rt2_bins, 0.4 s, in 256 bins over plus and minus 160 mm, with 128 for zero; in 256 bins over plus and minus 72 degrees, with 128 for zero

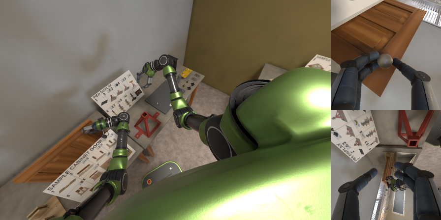R 676 -161 372, -1 63 -77, -91 -33 -27, 36, tips 0 -27 146, 12 26 146, -12 26 147. L 553 270 287, 27 88 -38, -20 44 88, 24, tips 0 21 145, 12 -23 147, -12 -18 147. Base. Camera 94 -34 960, 45 -25 -86, -48 -88 0

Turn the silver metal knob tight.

0 128 128 128 128 128 128 183 128 128 128 128 128 128 128 128 128 127 129 128 83 109 133 178 128 134 128 128 125 128 128 122 128 128 128 128
